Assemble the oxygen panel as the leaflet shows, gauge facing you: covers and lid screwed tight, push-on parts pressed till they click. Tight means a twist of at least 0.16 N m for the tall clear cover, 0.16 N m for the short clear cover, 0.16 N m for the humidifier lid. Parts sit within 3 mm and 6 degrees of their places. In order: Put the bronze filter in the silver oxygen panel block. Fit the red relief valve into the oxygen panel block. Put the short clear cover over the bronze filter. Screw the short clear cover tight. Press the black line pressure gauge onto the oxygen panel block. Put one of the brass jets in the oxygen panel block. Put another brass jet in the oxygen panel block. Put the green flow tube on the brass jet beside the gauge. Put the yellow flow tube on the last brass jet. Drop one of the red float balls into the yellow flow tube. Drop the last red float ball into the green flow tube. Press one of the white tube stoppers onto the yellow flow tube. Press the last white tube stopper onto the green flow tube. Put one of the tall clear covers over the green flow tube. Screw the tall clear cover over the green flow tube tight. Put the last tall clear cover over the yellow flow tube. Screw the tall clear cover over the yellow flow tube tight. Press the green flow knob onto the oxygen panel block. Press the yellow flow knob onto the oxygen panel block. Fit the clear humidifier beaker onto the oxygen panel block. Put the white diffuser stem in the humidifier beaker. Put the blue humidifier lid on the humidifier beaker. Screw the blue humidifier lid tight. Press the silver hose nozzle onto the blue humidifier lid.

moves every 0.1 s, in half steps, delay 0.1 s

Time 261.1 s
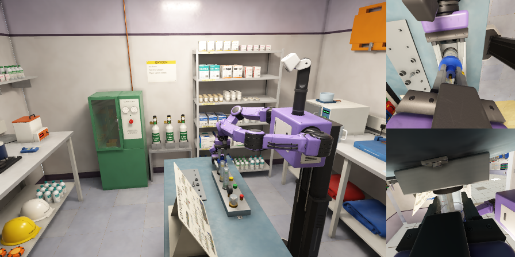C519 R542682580513515402599500513051e580614672 L542667584500600500593500464023e569606505

L499502501500642500500
L499502501500642500500e503544500
L500502500500642500500
L500502500500640500500e504542501
L500502500500640500500
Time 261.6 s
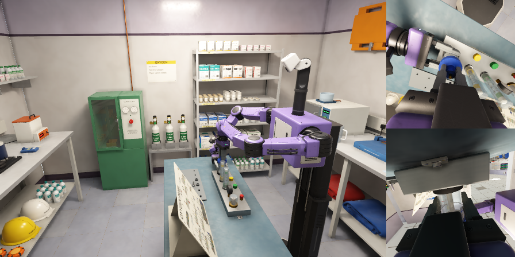C519 R542682580513515402599500513051e580614672 L542667584500600500517500402023e570614505

L500502500500640500500e507542504
L500502500500642500500
L500502500500642500500e508540506
L500502500500640500500
L500502500500632500500e508536509
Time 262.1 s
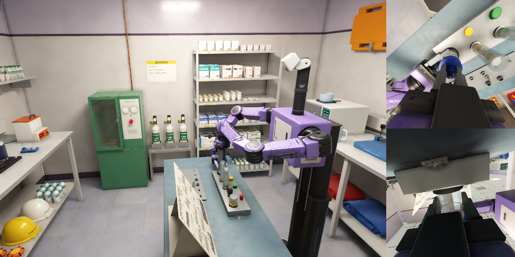C519 R542682580513515402599500513051e580614672 L542667584500600500425500434023e571622506

L499502499500594500500
L499502499500552500500
hold
hold
hold
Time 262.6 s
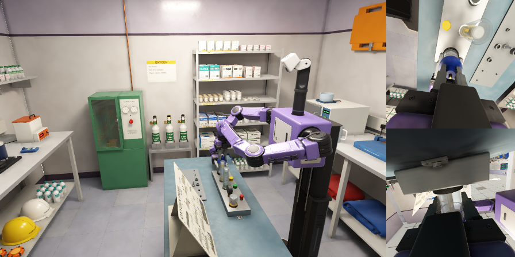C519 R542682580513515402599500513051e580614672 L542667584500600500402500480023e572625507

L499502499500500500512
hold
L500502500500492500500
L499500501500454500500e497490500
L499500501500408500500
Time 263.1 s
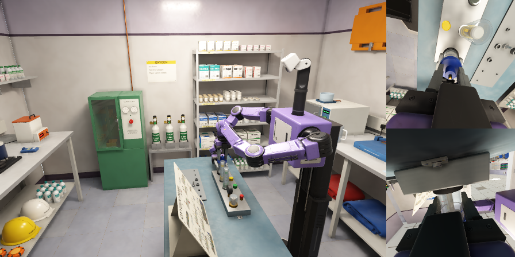C519 R542682580513515402599500513051e580614672 L542667584500600500402500480035e572625506

L497500500500372500500e493472496
L499502499500360500500
L499500499501356499500e493468493
L500500500501356499500
L500500500501356499500e493466499
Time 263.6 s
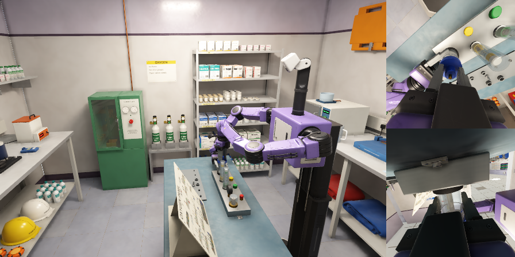C519 R542682580513515402599500513051e580614672 L542667584500600500457500410035e570618505

L500500500499356499500
L499500499500356500500e496468499
L497500500500356500500
L497500500500358500500e499464499
L497500500500356500500e499460501
